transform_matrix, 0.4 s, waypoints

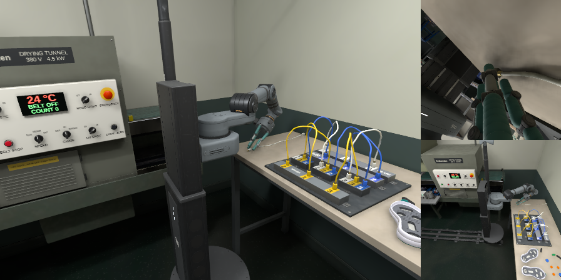R 385 175 877, -79 -26 -56, 53 17 -83, 27. Base. Camera -355 -874 1385, 39 86 -34, 90 -43 -5
matrix: -0.315 0.529 -0.788 0.385 0.949 0.172 -0.264 0.175 -0.004 -0.831 -0.556 0.877; gripper: 0.027
base: 0.000 0.000 0.000

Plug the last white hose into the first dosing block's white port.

matrix: -0.314 0.530 -0.788 0.384 0.949 0.173 -0.262 0.175 -0.003 -0.830 -0.557 0.873
